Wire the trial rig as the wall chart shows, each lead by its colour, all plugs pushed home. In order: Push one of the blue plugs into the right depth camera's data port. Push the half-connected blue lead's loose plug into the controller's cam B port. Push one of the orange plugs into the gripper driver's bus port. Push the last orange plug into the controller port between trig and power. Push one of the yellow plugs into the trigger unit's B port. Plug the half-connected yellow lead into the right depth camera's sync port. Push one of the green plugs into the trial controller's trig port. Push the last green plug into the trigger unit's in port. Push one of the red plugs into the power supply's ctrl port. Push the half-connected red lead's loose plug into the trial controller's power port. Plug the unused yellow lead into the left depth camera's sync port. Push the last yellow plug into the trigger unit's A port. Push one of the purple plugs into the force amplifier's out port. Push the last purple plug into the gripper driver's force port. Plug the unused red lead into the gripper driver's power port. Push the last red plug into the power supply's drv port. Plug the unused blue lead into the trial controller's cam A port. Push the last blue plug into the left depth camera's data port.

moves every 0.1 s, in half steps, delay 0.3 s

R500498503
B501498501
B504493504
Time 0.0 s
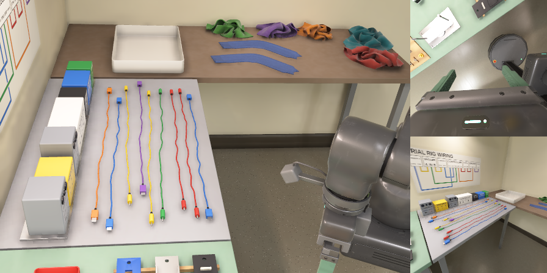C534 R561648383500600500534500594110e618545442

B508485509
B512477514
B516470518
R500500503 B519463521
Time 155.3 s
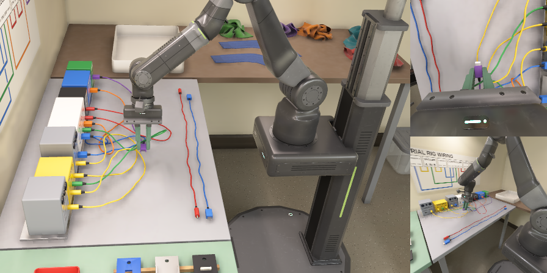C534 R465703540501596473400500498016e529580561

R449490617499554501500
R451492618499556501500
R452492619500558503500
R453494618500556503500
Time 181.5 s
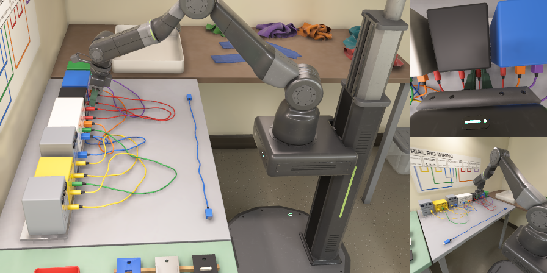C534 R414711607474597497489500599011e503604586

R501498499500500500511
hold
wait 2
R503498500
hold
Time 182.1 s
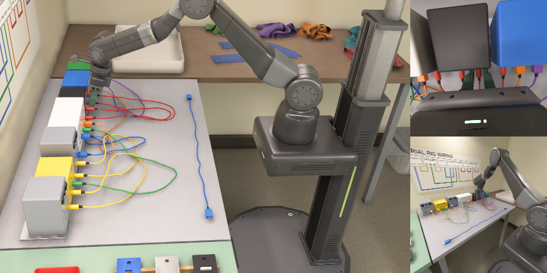C534 R414711607474597497489500599022e503604586

hold
R501484499500500503500
R506468500500502503508
R531454507500508500500
R562452519500518500500
R589464531500534500500
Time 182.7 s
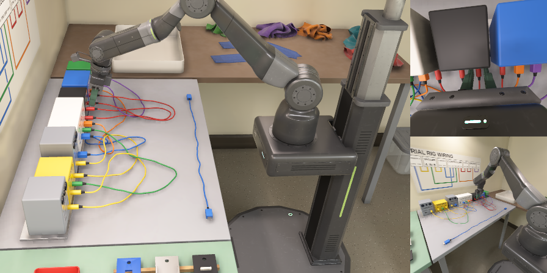C534 R414708607473596497489500599022e505602586

R605478537500546500500
R603490539500554500500
R598494539500556500500
R593496538501556499500
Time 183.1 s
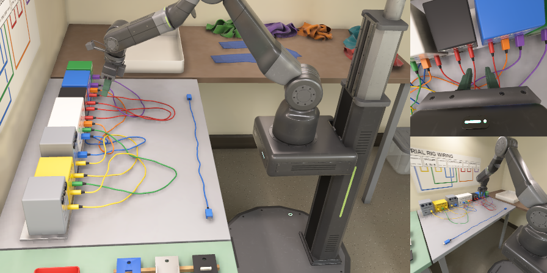C534 R431701613473596503512500599030e517589587

R591496538501556499500
R589498536500556500500
R588500535500558500500
R589502536500558497500
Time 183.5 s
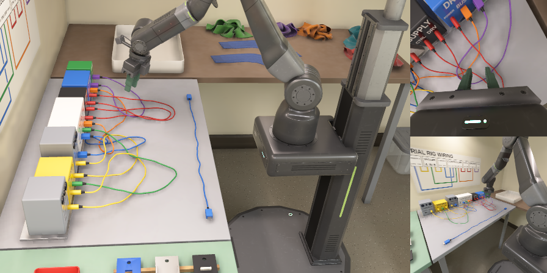C534 R451700622477596514551500586030e527580588

R589504536500556497500
R595508539500556500500
R598512539500556500500
R602518540500554500500
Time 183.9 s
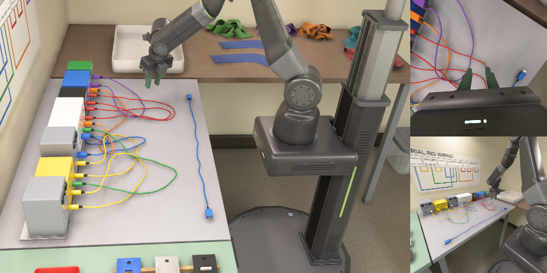C534 R470701630485597521582500557030e534576590

R599524540500548500500
R586530534501536499500
R567532524501520499500
R539522511500508500500
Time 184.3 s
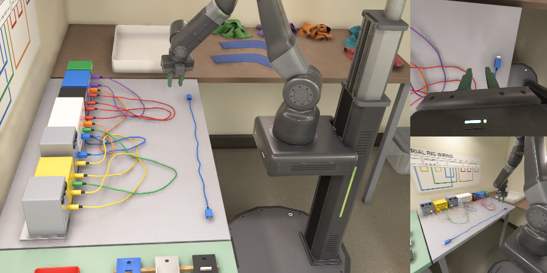C534 R491705638494597525598501521030e539574594

hold
hold
hold
hold
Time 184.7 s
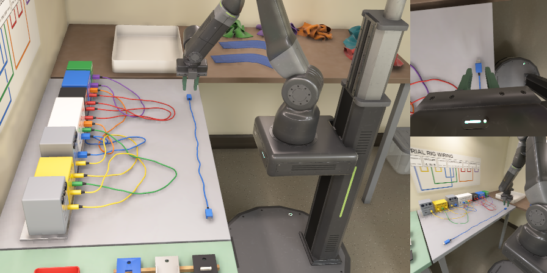C534 R500709642497597525599501512030e539574597

R500514500501502499500
R500530500
R500538500500502500500
R503534500
R503526500
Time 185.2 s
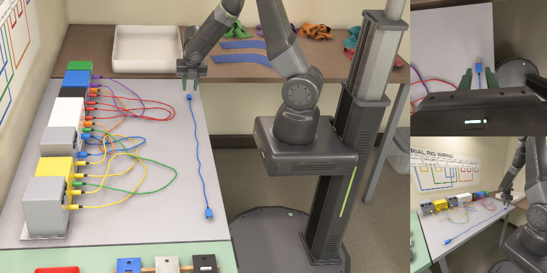C534 R500712642498597526599500511030e536576598

R501520499500500500470
hold
R501502499
hold
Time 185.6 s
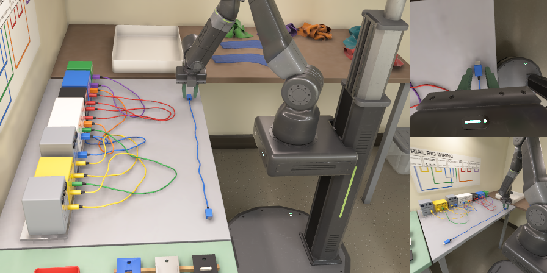C534 R500718642498597526599500510030e531580601

hold
hold
hold
hold
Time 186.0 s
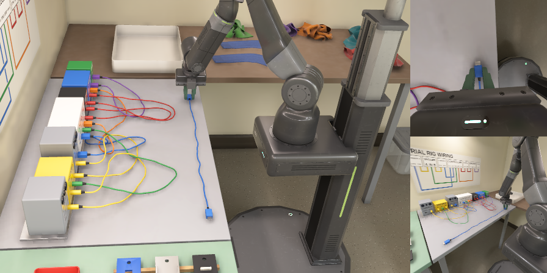C534 R500719642498597526599500510016e531580601

R486470495500496500500
R466444490501492501500
R437438480501482501500
R411446472500472500500
R394456461500464500500
R391464453500460500500
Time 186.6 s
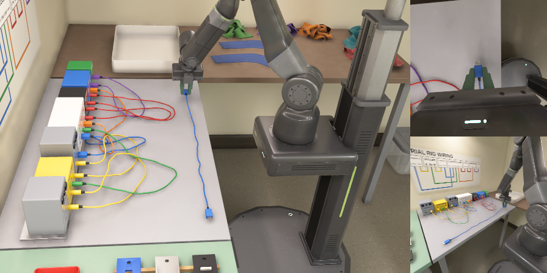C534 R492711640495596526599500517016e535577596

R392472446500456500500
R396476439500454500500
R401482427499452501500
R409484418499450501500
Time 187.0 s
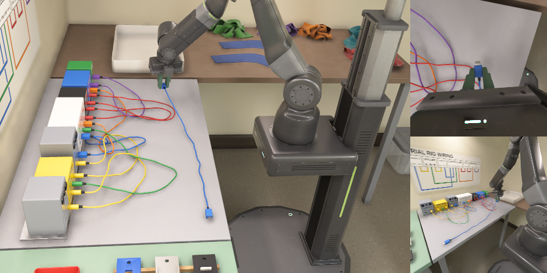C534 R469703630489596524589499545016e531578590

R420486407499448501500
R432490396500448500500
R448492389500448500500
R459494383499448501500
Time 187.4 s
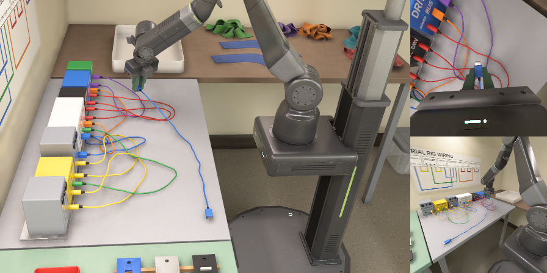C534 R449699613481597518567500574016e526581583

R470494379499450501500
R479496379499452501500
R486498377499456501500
R488500374499458501500
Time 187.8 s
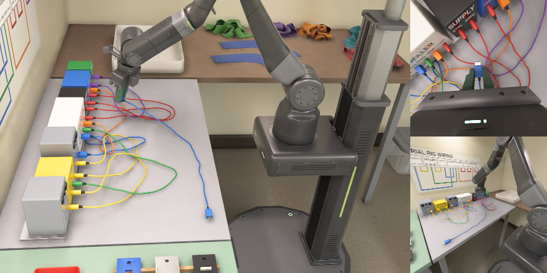C534 R439698588475596510534499594016e524583573

R487502376500460500500
R483510383500464500500
R474534408499474501500
R465554438497484500500
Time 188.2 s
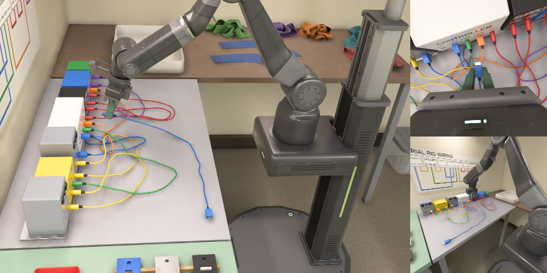C534 R436698562473596502503499600016e524584562

R462556467499492499500
R466542487
R480520498
hold
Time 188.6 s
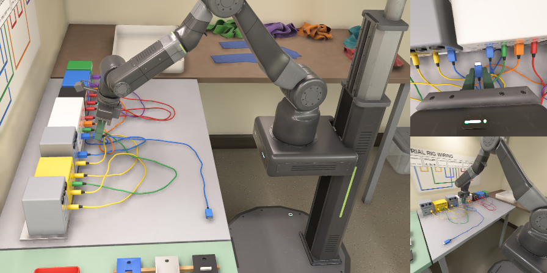C534 R428708547474597497489500599016e516593554

R501498501
hold
hold
hold
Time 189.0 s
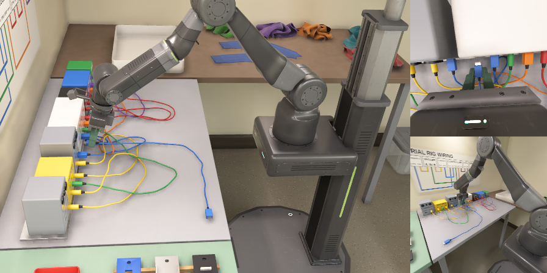C534 R426711546474596497489500599016e513596554

R503498503
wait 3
R499498501
R493498502
R490498499499500501500
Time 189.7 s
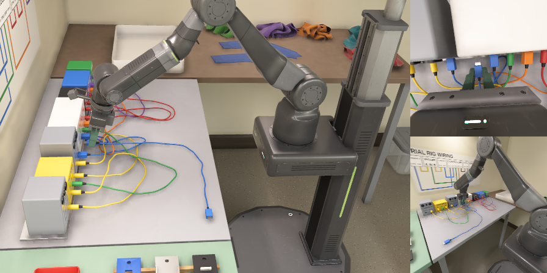C534 R426711546474596497489500599016e513596554

R490500499
R490498499
R490498499
R492498500
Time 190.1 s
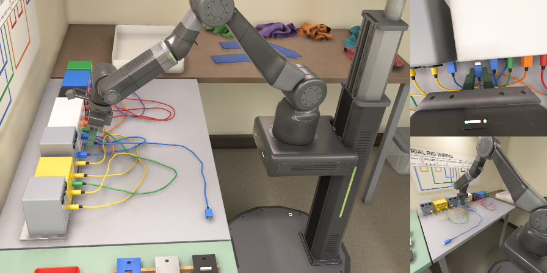C534 R424711546473596497489500599016e512597554

R489498500
R486498501
R483498501
R482498499
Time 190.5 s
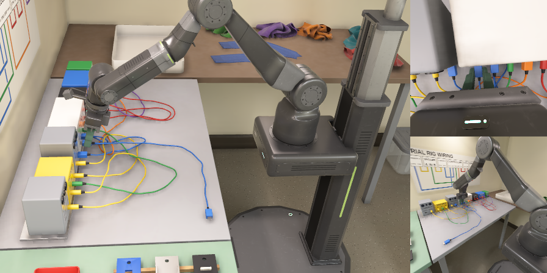C534 R422711546474597497489500599016e511598554

R479498499
R489498500
R494498500
R499498501
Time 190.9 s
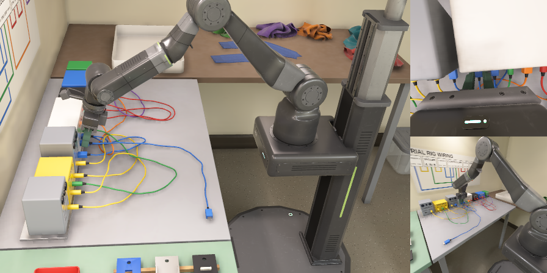C534 R421711546475597497489500599016e510600553

hold
hold
hold
R501498501500500500500
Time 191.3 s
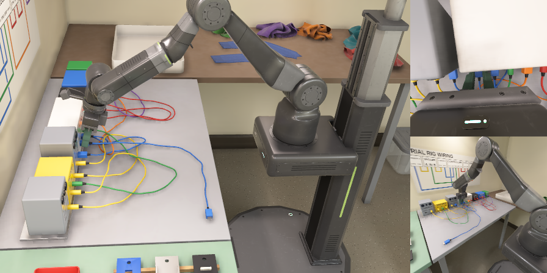C534 R421711546474596497489500599016e510599554

hold
hold
hold
R501498501500500500510
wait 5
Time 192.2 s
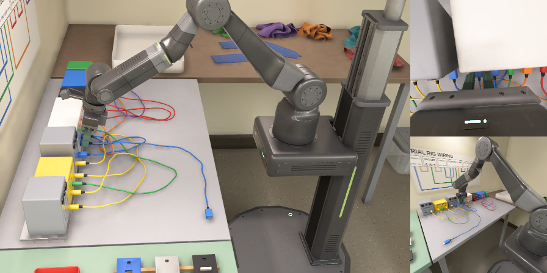C534 R421711546474597497489500599016e510599554

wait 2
R500484500500500503500
R503468500500500503504
R529456489501494501500
R563456476500486500500
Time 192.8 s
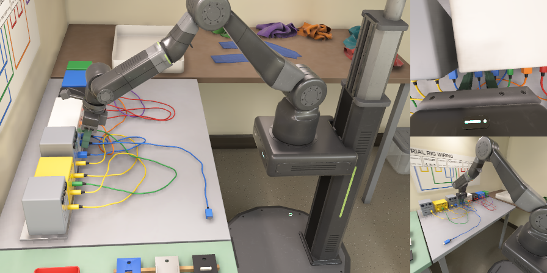C534 R421711546474597497489500599026e511599554

R586464460500474500500
R599478450500464500500
R602490440500456500500
R602494437500452497500
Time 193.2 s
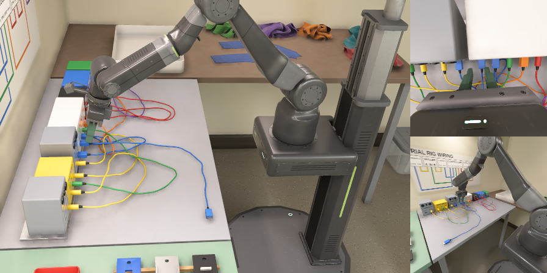C534 R429702542473596495482500598030e521589553

R601496435500448497500
R601496433499446499500
R601498433500444500500
R598500433500444500500
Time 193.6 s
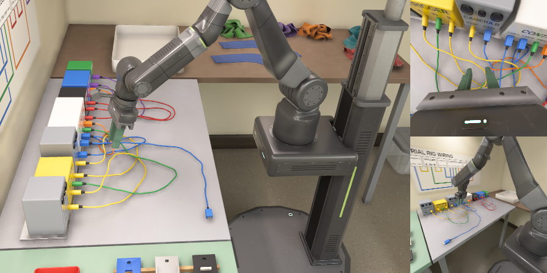C534 R450700529477596487450500587030e533580550

R598500433500444497500
R598500433500444497500
R599504434499444499500
R599506434499444499500
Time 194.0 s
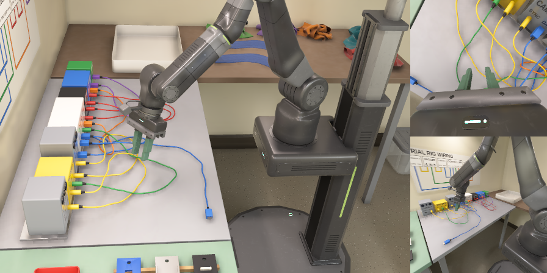C534 R472700514483596479420499560030e543576546

R599508434500448500500
R598512433500452500500
R597518434500456497500
R590522439500462497500
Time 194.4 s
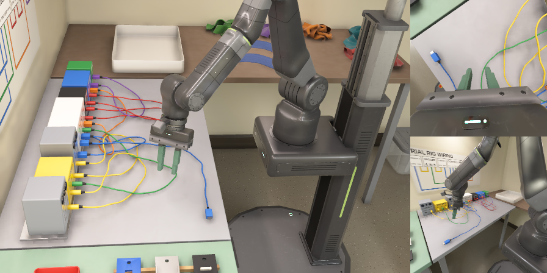C534 R493701500494596474402500522030e551574541

R576528450499474499500
R559530462500488500500
R533520479500496500500
hold
